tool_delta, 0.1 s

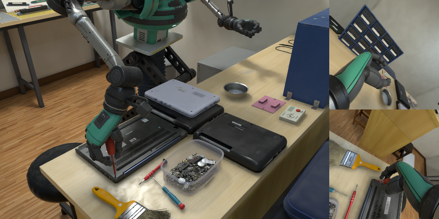R -148 497 595, 12 97 19, -81 21 -55, 10, tips 15 33 124, 24 58 125, 6 57 125, -10 44 56, -22 42 50. L 365 377 1314, -19 2 -98, -98 3 20, 42, tips 15 -18 124, 23 -75 126, 6 -75 125, -10 -40 66, -21 -39 60. Base. Camera 584, -1 51 86, 100 2 0

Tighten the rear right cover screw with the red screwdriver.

R500500502503505529491t501517495i498491496m500494497r500500500l500500500 L500500501500500500501t500500500i500500500m500500500r500500500l500500500 B500500500
